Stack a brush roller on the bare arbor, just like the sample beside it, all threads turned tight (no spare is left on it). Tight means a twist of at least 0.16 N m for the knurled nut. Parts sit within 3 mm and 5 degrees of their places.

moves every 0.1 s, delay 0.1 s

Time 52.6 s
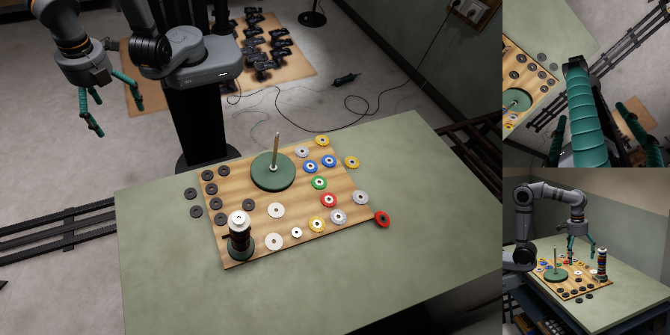C556 R405639387500600501405500468128e420559443

hold
B500503500
B500512500
B500525500
B500537500
B500547501
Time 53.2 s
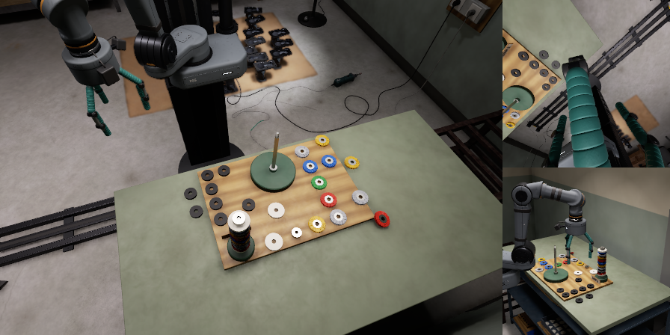C556 R414640390500600501405500468128e429559446

B500554501
B500560501
B500563501
B500564501
B500563500
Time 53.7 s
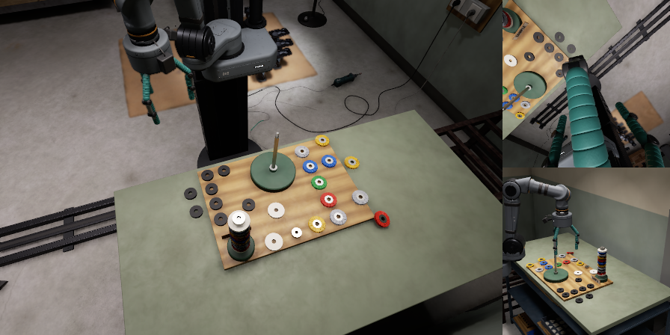C556 R450639401500600501405500468128e460559457

B500559500
B500552500
B500544501
B500534501
B500523500
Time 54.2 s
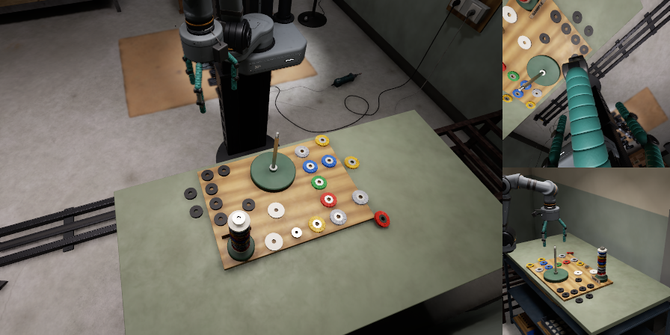C556 R472639409499600501405499468128e485559466

B500511500
hold
hold
hold
hold
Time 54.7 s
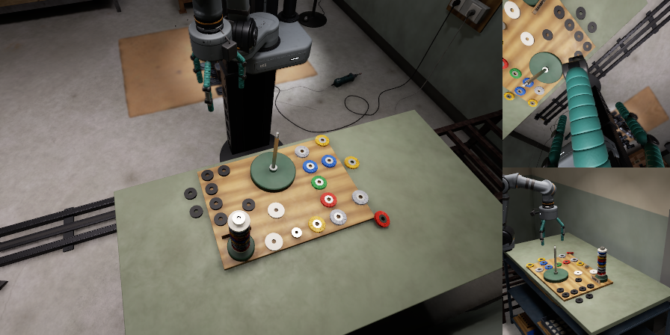C556 R474639410500600501405500468128e488559467

hold
hold
hold
R506510494500501500460
R514521487500501500460
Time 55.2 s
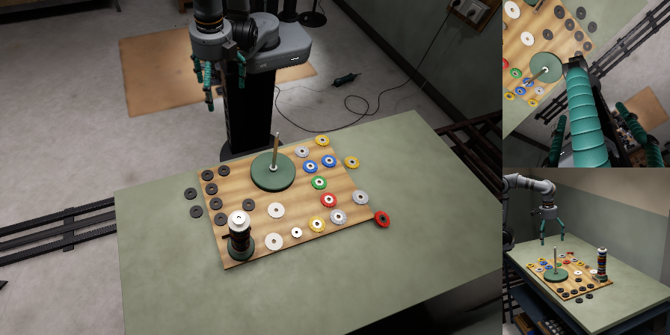C556 R475641409500600501405500468127e488559466

R520531480500502500460
R523536475500503500460
R524538474499504500467
R525539474499504500500
R525539474499504500500
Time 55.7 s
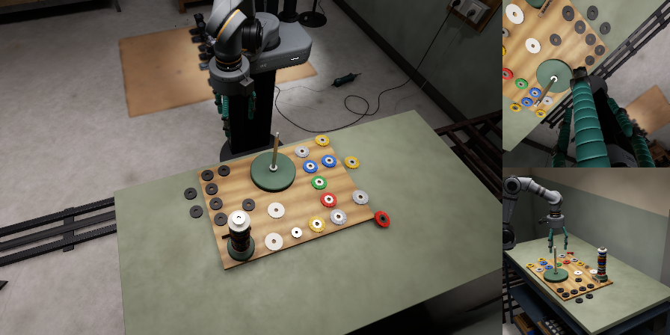C556 R489663395499600502403500474082e493562449

R525539474499505500500
R526539473498505500500
R526538473498505499500
R525538473498505499500
R525538472498505500500
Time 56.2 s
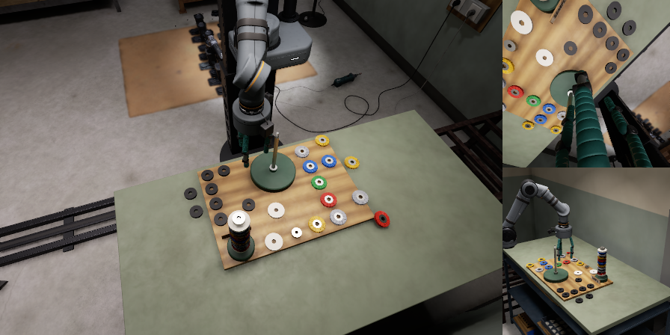C556 R502684381500600502401500483080e501571427

R526538472498504500500
R527537472498504500500
R527537471499504500500
R527536471499504500500
R526533471498503499500
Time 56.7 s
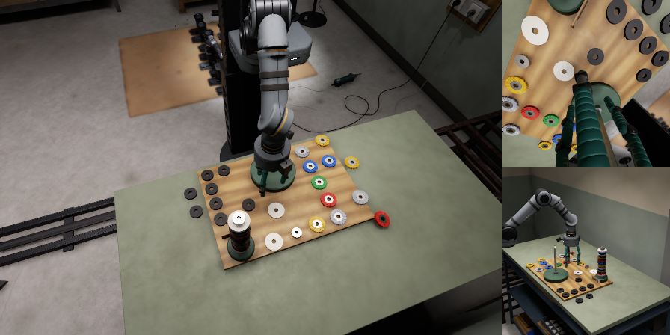C556 R516703367499600502400500490080e512588409

R524528473498502499500
R519520479
R514513485498501500500
R507506491
R502501497
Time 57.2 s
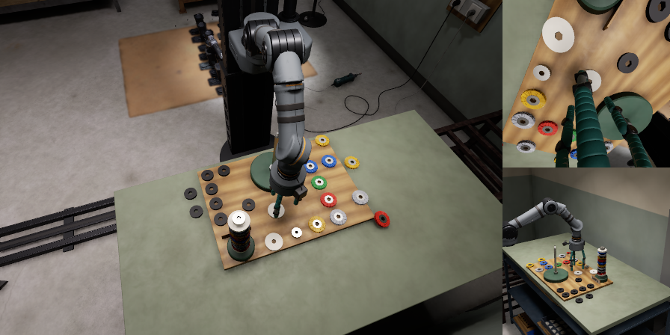C556 R525713357500600501400500493080e518601402

hold
hold
R500509498
R500517497
R500517497
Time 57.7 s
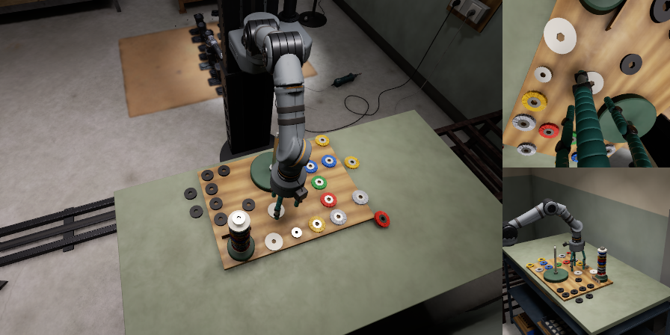C556 R525717357500600500400500493080e518603401

R500512498
hold
R500501500
R500500500
hold
hold
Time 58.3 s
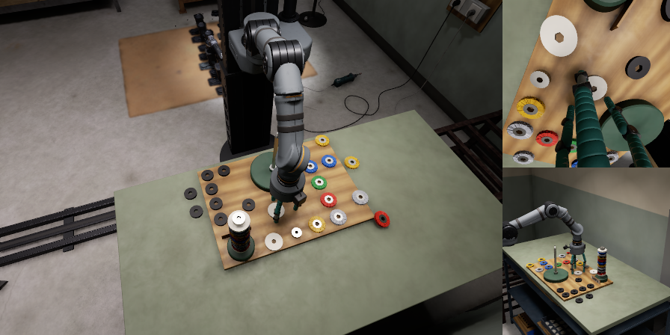C556 R525720356500600500400500493080e518606400

R500502500
R500505500
R500506500
R500506500
R500500500
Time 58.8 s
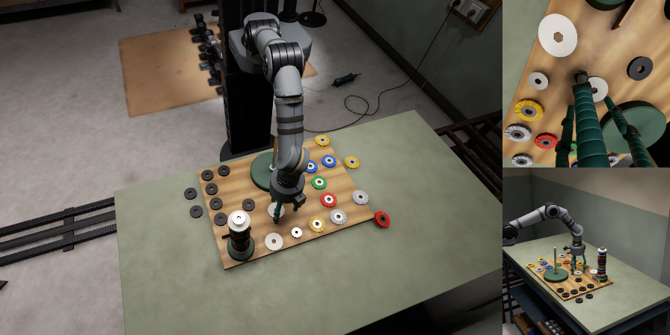C556 R525721356500600500400500493080e519607399

hold
hold
hold
hold
hold
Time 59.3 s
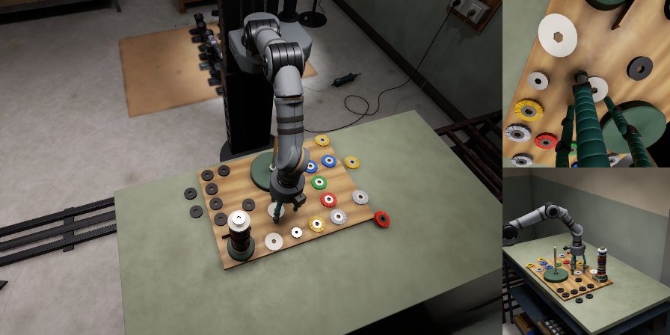C556 R525721356500600500400500493080e519607399

R501498500500500500484
R501497500
R501497500
hold
hold
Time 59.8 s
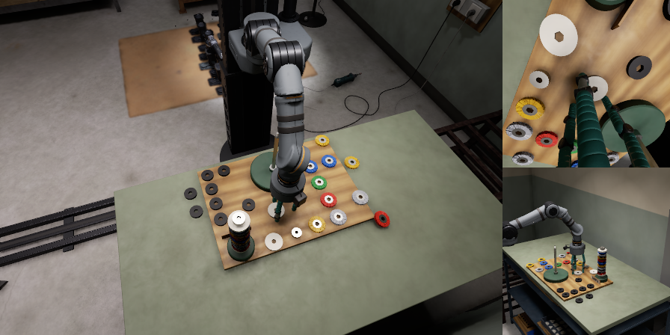C556 R525720357500600500400500493068e519606399

hold
hold
R500488500500500500506
R500475500
R500460500500503500500
R500451500500508500500
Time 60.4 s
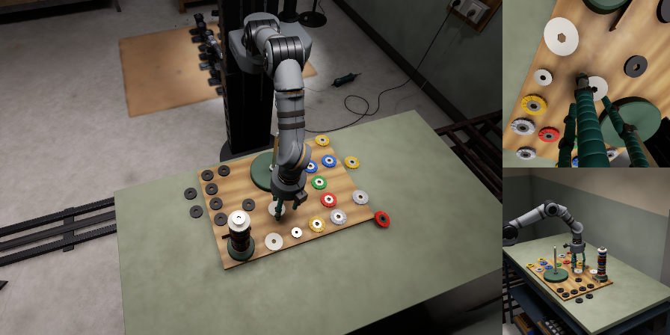C556 R525710356500600499400500495068e518599402

R500446501501512500500
R499446504501514500500
R496447509501516500500
R493449517501518500500
R491452525501519500500
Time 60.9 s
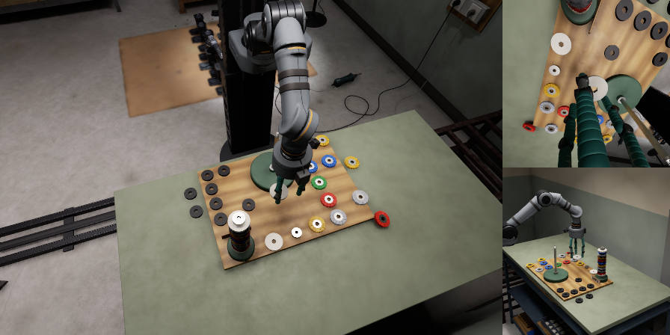C556 R524684359500600499402501519068e516582414

R490455531501519500500
R489459536501518500500
R488463539502517501500
R488469540502514501500
R489477538502510500500
